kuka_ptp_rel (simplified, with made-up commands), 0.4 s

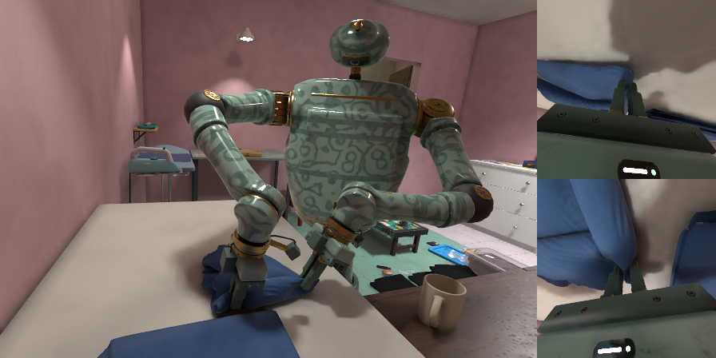R joints 94 30 -124 81 115 -81 138, 491 -253 862, -11 -20 -97, 89 42 -18, 13. L joints 56 8 -79 90 72 -78 35, 418 -112 873, 13 -45 -88, 90 43 -8, 7. Torso joints 370. Base. Camera 976 -158 1227, -97 -9 -22, -11 99 7

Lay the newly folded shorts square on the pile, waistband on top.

R: PTP_REL {A1 0.58, A2 1.53, A3 -0.23, A4 2.81, A5 -2.07, A6 1.35, A7 1.25}
R: GRIP(6.6)
L: PTP_REL {A1 0.00, A2 -0.01, A3 -0.02, A4 0.06, A5 -0.03, A6 -0.04, A7 0.08}
L: GRIP(5.2)
